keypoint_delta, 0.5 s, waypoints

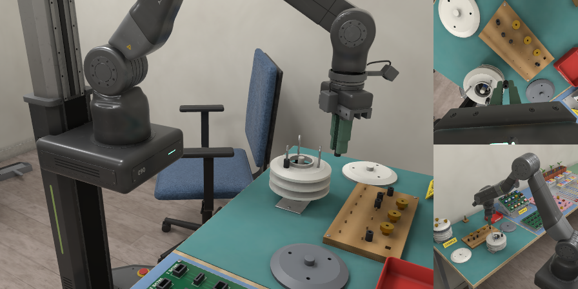R 246 320 752, 0 100 0, 28 0 -96, 12. Base. Camera 480, 0 39 92, 100 0 0

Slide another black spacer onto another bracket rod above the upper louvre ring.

R449469589502500497495500504 B500500500
